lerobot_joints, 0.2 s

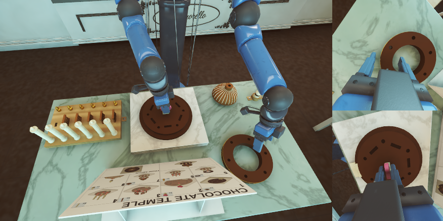R joints -21 13 81 10 -92 -78, 484 -19 80, -3 18 -98, 99 17 0, 20. L joints 13 22 59 -10 -64 30, 604 371 39, 26 22 -94, 64 -77 0, 66. Torso joints 832. Base. Camera 846 -6 635, -53 -2 -85, -4 100 1
{"right_j1.pos": -21.0, "right_j2.pos": 13.4, "right_j3.pos": 81.0, "right_j4.pos": 10.2, "right_j5.pos": -92.4, "right_j6.pos": -78.2, "right_grip.pos": 21, "left_j1.pos": 12.9, "left_j2.pos": 21.9, "left_j3.pos": 59.4, "left_j4.pos": -10.0, "left_j5.pos": -63.7, "left_j6.pos": 29.9, "left_grip.pos": 70, "t1.pos": 832.1, "forward.pos": 0.0, "left.pos": 0.0, "turn_left.pos": 0.0}

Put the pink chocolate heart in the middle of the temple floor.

{"right_j1.pos": -21.0, "right_j2.pos": 13.4, "right_j3.pos": 81.0, "right_j4.pos": 10.2, "right_j5.pos": -92.4, "right_j6.pos": -78.2, "right_grip.pos": 39, "left_j1.pos": 12.9, "left_j2.pos": 21.9, "left_j3.pos": 59.4, "left_j4.pos": -10.0, "left_j5.pos": -63.7, "left_j6.pos": 29.9, "left_grip.pos": 70, "t1.pos": 832.1, "forward.pos": -0.1, "left.pos": -0.1, "turn_left.pos": 0.0}
